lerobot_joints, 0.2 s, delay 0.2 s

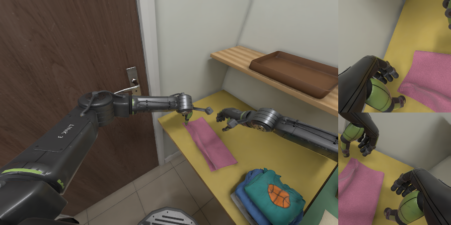R joints 73 57 -88 106 50 -41 44, 539 -195 88, 12 12 -99, 92 35 15, 38, tips 15 20 124, 21 74 125, 4 73 125, -12 74 122, -28 76 109. L joints 81 12 -98 78 48 -63 72, 578 -26 57, -1 0 -100, -99 15 1, 41, tips 15 -19 125, 21 -74 126, 4 -75 125, -13 -75 121, -27 -77 109. Torso joints 351. Base. Head 8 45. Camera 104 9 582, 70 10 -71, 14 -99 0
{"right_j1.pos": 73.0, "right_j2.pos": 57.1, "right_j3.pos": -87.8, "right_j4.pos": 106.0, "right_j5.pos": 50.3, "right_j6.pos": -40.9, "right_j7.pos": 44.3, "right_grip.pos": 40, "right_thumb_x.pos": 14.8, "right_thumb_y.pos": 20.4, "right_thumb_z.pos": 124.5, "right_index_x.pos": 20.8, "right_index_y.pos": 73.7, "right_index_z.pos": 125.1, "right_middle_x.pos": 3.8, "right_middle_y.pos": 73.5, "right_middle_z.pos": 125.1, "right_ring_x.pos": -12.1, "right_ring_y.pos": 74.3, "right_ring_z.pos": 122.0, "right_little_x.pos": -27.5, "right_little_y.pos": 76.4, "right_little_z.pos": 109.0, "left_j1.pos": 80.6, "left_j2.pos": 11.5, "left_j3.pos": -98.0, "left_j4.pos": 78.1, "left_j5.pos": 47.6, "left_j6.pos": -62.8, "left_j7.pos": 71.6, "left_grip.pos": 42, "left_thumb_x.pos": 15.2, "left_thumb_y.pos": -19.3, "left_thumb_z.pos": 124.5, "left_index_x.pos": 21.4, "left_index_y.pos": -74.4, "left_index_z.pos": 125.7, "left_middle_x.pos": 3.7, "left_middle_y.pos": -75.2, "left_middle_z.pos": 125.2, "left_ring_x.pos": -12.6, "left_ring_y.pos": -75.4, "left_ring_z.pos": 121.3, "left_little_x.pos": -27.4, "left_little_y.pos": -77.2, "left_little_z.pos": 109.3, "t1.pos": 351.3, "forward.pos": 0.0, "left.pos": 0.0, "turn_left.pos": 0.0, "pan.pos": 7.8, "tilt.pos": 45.2}

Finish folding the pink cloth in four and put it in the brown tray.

{"right_j1.pos": 74.6, "right_j2.pos": 55.1, "right_j3.pos": -90.4, "right_j4.pos": 97.3, "right_j5.pos": 67.8, "right_j6.pos": -32.8, "right_j7.pos": 26.0, "right_grip.pos": 40, "right_thumb_x.pos": 14.5, "right_thumb_y.pos": 20.2, "right_thumb_z.pos": 124.5, "right_index_x.pos": 20.7, "right_index_y.pos": 73.8, "right_index_z.pos": 125.1, "right_middle_x.pos": 3.9, "right_middle_y.pos": 73.6, "right_middle_z.pos": 125.1, "right_ring_x.pos": -12.1, "right_ring_y.pos": 74.3, "right_ring_z.pos": 121.9, "right_little_x.pos": -27.5, "right_little_y.pos": 76.9, "right_little_z.pos": 109.0, "left_j1.pos": 79.4, "left_j2.pos": 6.9, "left_j3.pos": -97.8, "left_j4.pos": 74.4, "left_j5.pos": 44.9, "left_j6.pos": -71.7, "left_j7.pos": 84.6, "left_grip.pos": 43, "left_thumb_x.pos": 15.3, "left_thumb_y.pos": -19.0, "left_thumb_z.pos": 124.6, "left_index_x.pos": 21.3, "left_index_y.pos": -74.5, "left_index_z.pos": 125.7, "left_middle_x.pos": 3.7, "left_middle_y.pos": -75.3, "left_middle_z.pos": 125.2, "left_ring_x.pos": -12.6, "left_ring_y.pos": -75.5, "left_ring_z.pos": 121.3, "left_little_x.pos": -27.3, "left_little_y.pos": -76.9, "left_little_z.pos": 109.2, "t1.pos": 351.2, "forward.pos": 0.1, "left.pos": 0.0, "turn_left.pos": 0.0, "pan.pos": 7.8, "tilt.pos": 45.3}
